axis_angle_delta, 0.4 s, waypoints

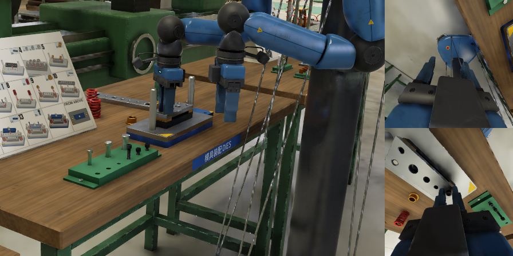R 338 -139 86, 0 0 -100, -9 100 0, 20. L 285 136 154, 0 0 -100, -14 -99 0, 65. Base. Camera 863 1323 529, -37 -88 -30, -93 36 7

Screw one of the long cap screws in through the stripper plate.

right rotation: -0.03 0.00 -1.00 1.0; gripper: 0.0
left position: 0.0 0.0 0.0
base: 0.0 0.0 0.0
